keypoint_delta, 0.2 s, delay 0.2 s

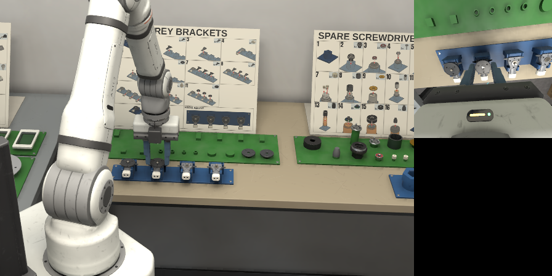R -106 975 1484, 1 100 2, 100 -1 -5, 37. Base. Camera 1024, 1 52 85, 100 -2 0

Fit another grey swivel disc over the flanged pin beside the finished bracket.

R500504500504501500495501501 B500500500
